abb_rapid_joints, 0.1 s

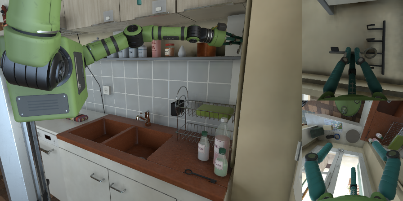R joints 165 19 -121 75 -24 111 -131, 334 -103 1534, 0 0 -100, 0 100 0, 102. L joints 115 9 -131 43 -118 16 -173, 840 119 1438, 98 -14 -15, 19 39 90, 12. Torso joints 901. Camera 233 -656 1376, 21 95 -24, 98 -22 -2
T_ROB_R: MoveAbsJ [164.7,18.6,-120.5,75.3,-24.3,110.9,-130.6], vmax, fine, tool0;
T_ROB_R: g_MoveTo 101.9;
T_ROB_L: MoveAbsJ [115.0,9.2,-130.8,42.8,-118.0,15.6,-173.2], vmax, fine, tool0;
T_ROB_L: g_MoveTo 12.2;
Set_torso [900.9];

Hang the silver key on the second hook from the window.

T_ROB_R: g_MoveTo 102.0;
T_ROB_L: MoveAbsJ [113.4,7.1,-132.2,39.1,-118.3,14.0,-171.4], vmax, fine, tool0;
T_ROB_L: g_MoveTo 0.0;
